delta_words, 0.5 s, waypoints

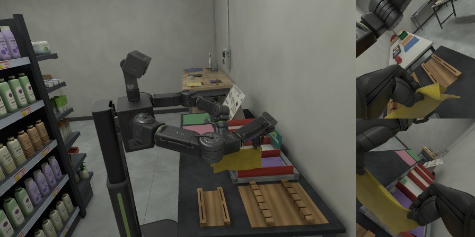R 329 572 987, 0 100 3, 2 -3 100, 1, tips 13 26 104, 17 39 104, 3 39 105, -10 38 102, -24 40 92. L 165 578 974, 0 100 0, 1 0 100, 0, tips 13 -26 104, 18 -40 105, 4 -38 105, -10 -38 102, -24 -40 92. Base. Camera 782, -4 37 93, 100 10 0

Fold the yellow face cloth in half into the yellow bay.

R right 0 tipaway 0 close 1t504532485i498484490m502492496r500500500l500500500 L right 0 close 1t504466484i497519490m501509495r500499500l500500500 B535542500
